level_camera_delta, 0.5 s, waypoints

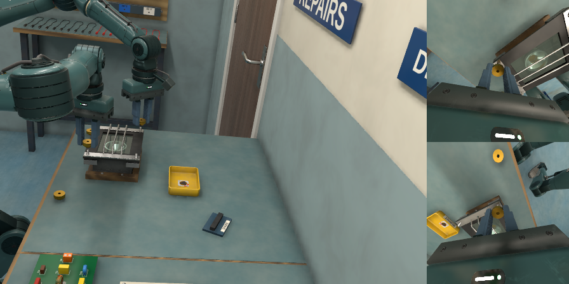R -245 512 934, -1 100 -1, -99 0 17, 24. L -138 515 1101, -1 100 -1, -72 -1 -70, 24. Base. Camera 623, 6 45 89, 99 -13 0

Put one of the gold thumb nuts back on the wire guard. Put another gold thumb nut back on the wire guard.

R500505499500500500490 L500502499500500500490 B500500500
